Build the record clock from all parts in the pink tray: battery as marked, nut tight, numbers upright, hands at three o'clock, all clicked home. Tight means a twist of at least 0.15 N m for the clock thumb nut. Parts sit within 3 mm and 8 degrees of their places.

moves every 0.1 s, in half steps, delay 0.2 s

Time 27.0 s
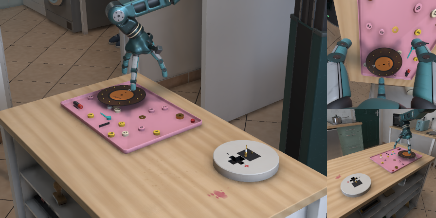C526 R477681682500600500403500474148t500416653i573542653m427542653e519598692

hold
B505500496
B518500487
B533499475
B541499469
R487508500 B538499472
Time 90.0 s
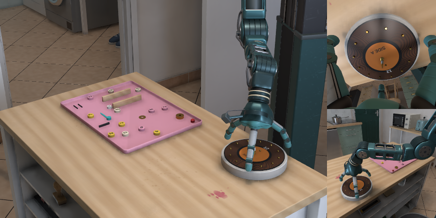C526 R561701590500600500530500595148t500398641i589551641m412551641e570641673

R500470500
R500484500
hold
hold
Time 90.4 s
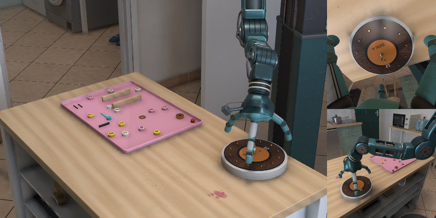C526 R561695590500600500530500595148t500398641i589551641m412551641e570641673

hold
R485486514500510500500
R464476533500524500500
R432480559500544500500
R408492581501560498500
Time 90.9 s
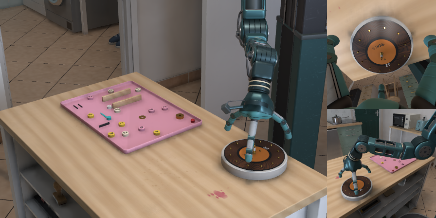C526 R559693591500600500535500594148t500398641i589551641m412551641e569642675

R394500593501570498500
R391502594500572500500
R392502592502572501500
R392500592502572501500
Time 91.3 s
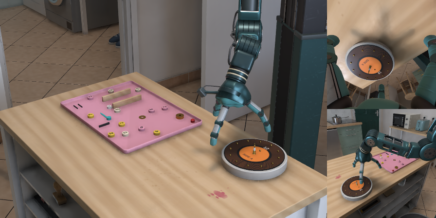C526 R544691605501600500565500576148t500398641i589551641m412551641e567645683

R391500594502572501500
R391500594502570501500
R391502594502570501500
R391500594502572501500
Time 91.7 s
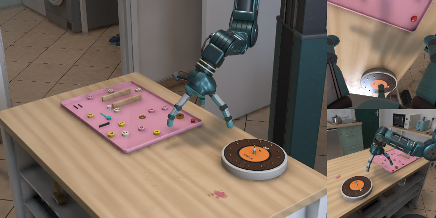C526 R519691627501600499596500528148t500398641i589551641m412551641e563647691

R391500594502572501500
R391500594503572502500
R391502591504572501500
R396510587503568500500
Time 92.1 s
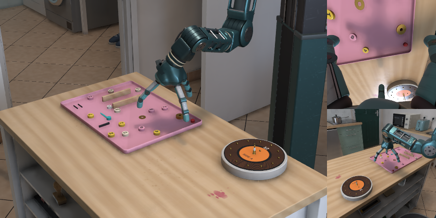C526 R497692646501600499598499478148t500398641i589551641m412551641e556646691

R423542565502556501500
R456568540502540501500
R483554517502520501500
R495520504
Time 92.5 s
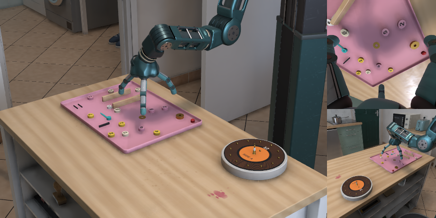C526 R480695660501600499581499442148t500398641i589551641m412551641e547643690

hold
hold
hold
Rt500502502i498499502m502499502
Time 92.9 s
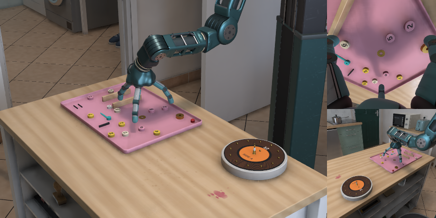C526 R478702662500600500576500434148t500398641i589551641m412551641e545642689

Rt500508506i493496506m507496506
R500500500t500514509i488493509m512493509
Rt500515509i486492510m513492510
hold
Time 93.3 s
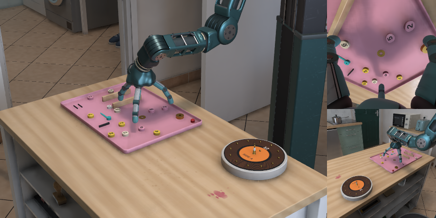C526 R478702662500600500576500435148t500403645i585549644m415549644e545642689

hold
hold
hold
Rt500494497i495497500m505497500
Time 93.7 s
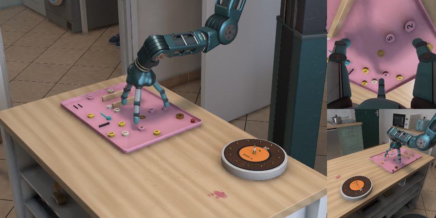C526 R478702663500600500576500435148t500415652i574543652m426543652e545642689

Rt500506500i487492503m513492503
Rt500517504i471483506m529483506
Rt500540508i471483504m529483504
Rt500538505i472484501m528484501
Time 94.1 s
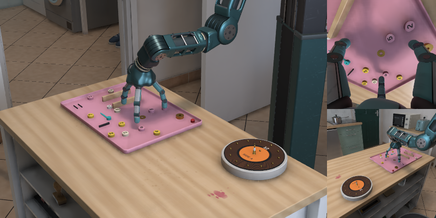C526 R478702662500600500576500435128t500421653i560534656m440534656e545642689

Rt500528500i481489497m519489497
Rt500516497i486492496m514492496
Rt500513495i491495496m509495496
hold
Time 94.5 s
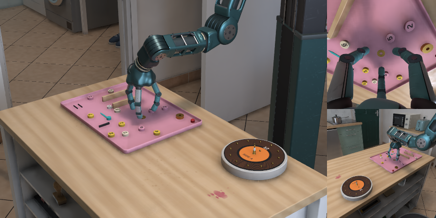C526 R478702662500600500576500435060t500460657i532518656m468519656e545642689

hold
R500506500t500492492i507504492m493504492
R498514499500502500500t500495488i503502485m497502485
R498520499t500499485i502501485m499501485
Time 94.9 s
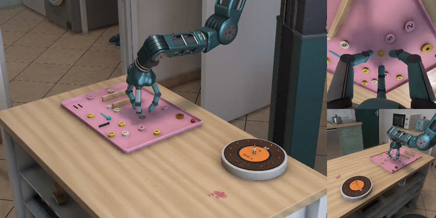C526 R478702662500600500576500435045t500468651i526515651m474515651e545642689

R498524499t500507490i496498491m504497491
R500528500t500507495i494496497m507496497
R499530502i497498499m504498499
R499524502t500504500i496498500m503498500
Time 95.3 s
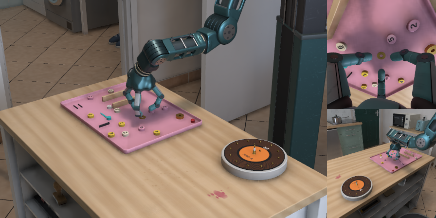C526 R478707662500600500575500434041t500471637i525514637m475514637e544642689

R500518500t500496503i495497498m504498498
R500512500t500503500i498499500m501499500
R500508500t500503499
hold
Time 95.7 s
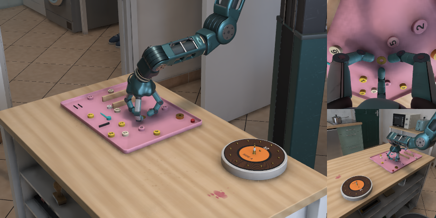C526 R478711663500600500575500434034t500472638i520512636m479512636e544642688

Rt500502499
R501502498t500501500
hold
Rt500502500i498499500m502499500
Rt500504500i496498500m504498500
Rt500504500
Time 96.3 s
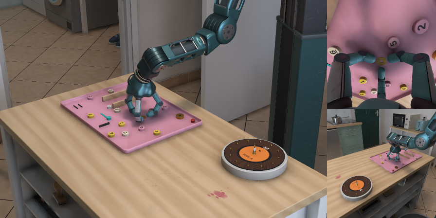C526 R478711663500600500575500434031t500477636i520512636m479512636e544642688

Rt500504500i496498500m504498500
Rt500503501i496498501m504498501
Rt500503501i496498501m504498501
Rt500503500i496498500m504498500
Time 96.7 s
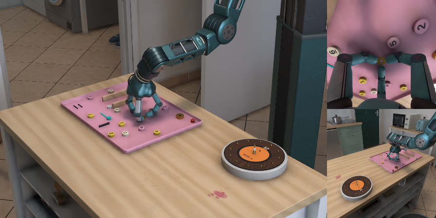C526 R478711662500600500575500434020t500482636i516509636m484509636e544642688

Rt500499500i499500500m501500500
Rt500501498i497498497m503498497
Rt500502497i495497496m505497496
Rt500503498i496498497
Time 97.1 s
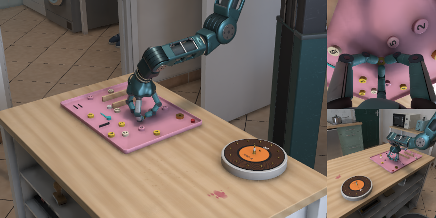C526 R478711662500600500575500434018t500482636i514508637m485508637e544642688

Rm504498498
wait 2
R500496500
R500486500500498500500
R500462500500496500500
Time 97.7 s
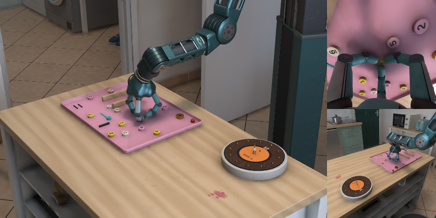C526 R478711662500600500575500434018t500482636i514508636m485509636e544642688

R504436498500490500500
R523418479500482500500
R547418460500472500500
R573444437500468500500
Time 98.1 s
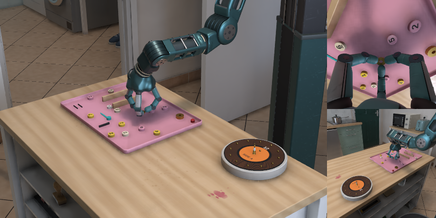C526 R478704662500600500577500437018t500482636i514508636m485509636e545643689

R592476421500466500500
R601496413501466498500
R601500413501468498500
R601502413498468499500
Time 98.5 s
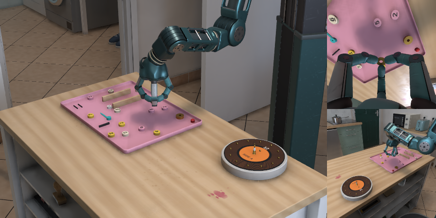C526 R494692649499600500590501457018t500482636i514508636m485509636e555645689

R601502413498468499500
R601502413498466499500
R600500412500466497500
R600500412500466497500
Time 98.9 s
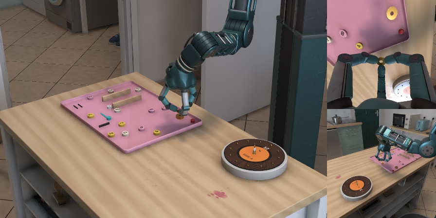C526 R512693633499600500597501476018t500482636i514508636m485509636e560645686

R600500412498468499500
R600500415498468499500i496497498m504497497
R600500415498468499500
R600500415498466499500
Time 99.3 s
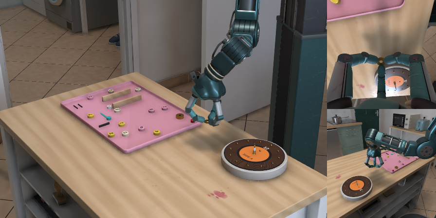C526 R535693613499600500600501502018t500482636i514508636m485509636e566643676

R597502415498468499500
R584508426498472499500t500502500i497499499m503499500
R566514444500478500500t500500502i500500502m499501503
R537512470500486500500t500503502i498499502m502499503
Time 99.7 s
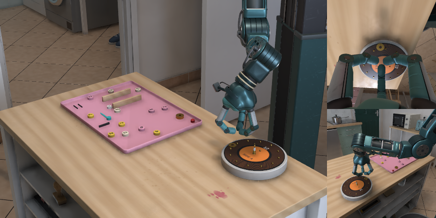C526 R555693596500600500597500525010t500485635i511506634m489506634e572637665

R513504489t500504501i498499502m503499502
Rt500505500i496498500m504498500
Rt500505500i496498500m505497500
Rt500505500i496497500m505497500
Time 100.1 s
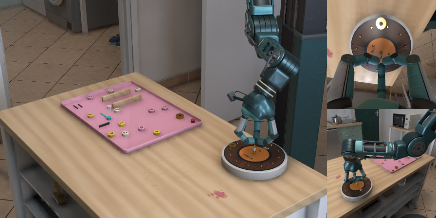C526 R562695590499600500594501533006t500488636i509505636m490506637e574635661

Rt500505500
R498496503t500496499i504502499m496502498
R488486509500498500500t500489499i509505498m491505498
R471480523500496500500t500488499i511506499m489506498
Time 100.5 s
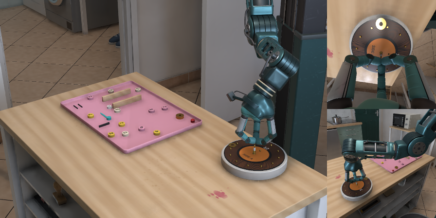C526 R562695590500600500594500533000t500492638i507504638m493504639e574635662

R444486546500494500500
R432502559501492498500t500496500
R439518552501492498500
R461522533500494500500
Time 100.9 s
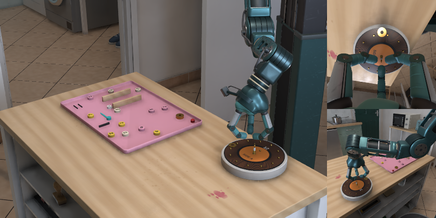C526 R554692596500600500593500536024t500480637i517510637m483510636e570640670

R482516514
R495506504
hold
hold
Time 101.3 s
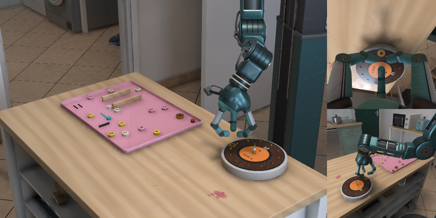C526 R547695602500600500592500539026t500479637i518510637m482510636e569642675

R502516501
R502530501
R500538500
R500532500
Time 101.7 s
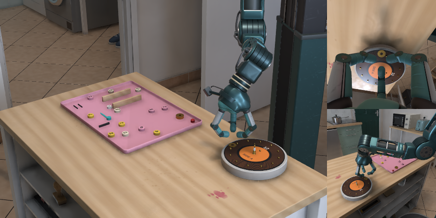C526 R547698603500600500592500539026t500479637i518510637m482510636e569642675

R500526500
R500518500
R500512500
R500506500
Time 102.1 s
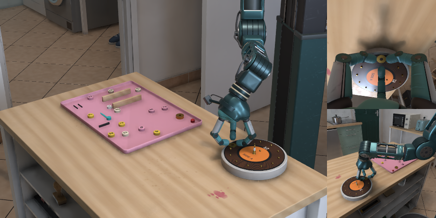C526 R547704603500600500592500539026t500479637i518510637m482510636e569642675

R500504500
hold
hold
Rt500506500i496497500m504498500
hold
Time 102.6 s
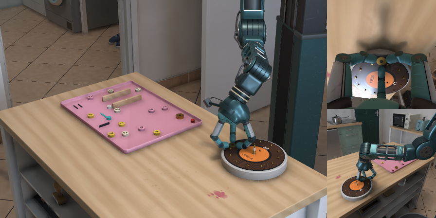C526 R547705603500600500592500539026t500479636i518510636m482510636e569642675

Rm504498500
Rt500504500i496498500m504498500
Rt500500499i498499499m502499499
Rt500502498i495497497m504497497
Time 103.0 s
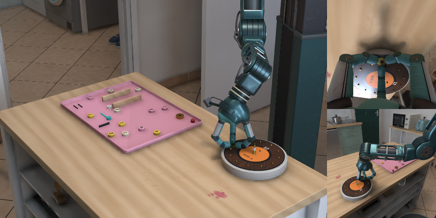C526 R547705603500600500592500539018t500484637i515509637m485509637e569642675

Rt500502497
Ri496498497
hold
hold
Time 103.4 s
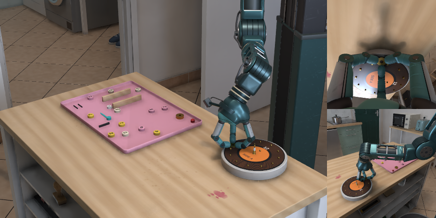C526 R547705603500600500592500539018t500483636i515509637m485509637e569642675

R500496500
R500486500
R502466497500498500500
R509448492500494500500
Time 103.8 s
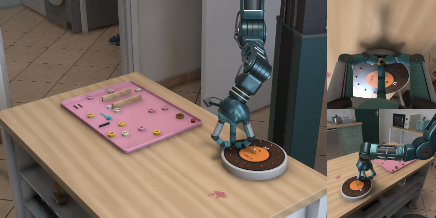C526 R547704603500600500592500539018t500483636i515509636m485509636e569642675

R534446470500488500500
R558456448500484500500
R567482440500484500500
R559506447500486500500
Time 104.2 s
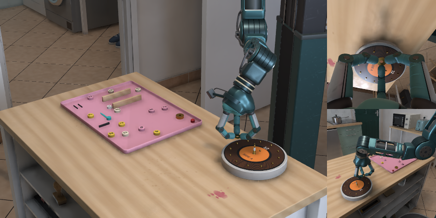C526 R553694597500600500589500546018t500483636i515509636m485509636e570640671

R535512469
R511504488500496500500
hold
hold
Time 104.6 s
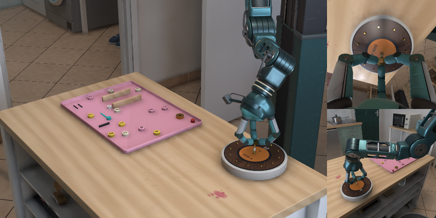C526 R562695590500600500586500551018t500483636i515509636m485509636e573637665

hold
hold
R502508501
R502514501
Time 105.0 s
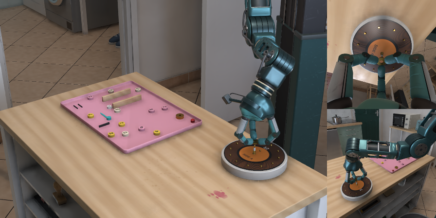C526 R561695590500600500586500552018t500483636i515509636m485509636e573637665

R500518503
R500518500
R500520500
R500520500
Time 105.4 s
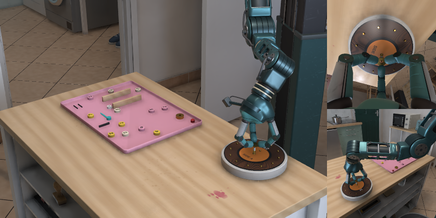C526 R561698590500600500586500552018t500483636i515509636m485509636e573637665

R500520500
R500520500
R500516500
R500514500t500502500i496497498m504497497
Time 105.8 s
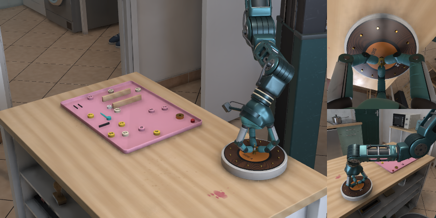C526 R561702590500600500586500552017t500483636i515508636m485509636e573637664

R500512500
R500508500
R500504500
hold
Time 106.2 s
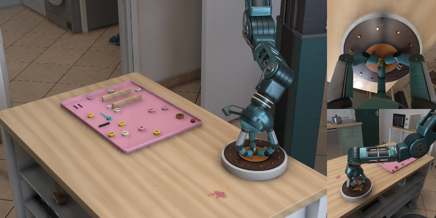C526 R561705590500600500586500552017t500484636i514508636m485509636e573637664

hold
R500500500t500501499i498498498m502498498
R500498500t500500501i499500500m501500500
R500496500t500499500i501501500m499501500
R500492500t500498500i502501500m498501500
R500482500t500497500i503501500m497502500
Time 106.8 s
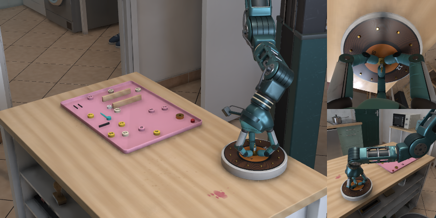C526 R561705590500600500586500552018t500483637i515508637m485509636e573637664

R500470500t500494500i505503500m495503500
R500464500
R500464500
R500468500
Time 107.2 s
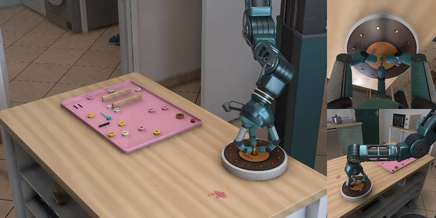C526 R561699590500600500586500552028t500478637i519511636m481511636e573637665

R500476500
R500486500
hold
hold
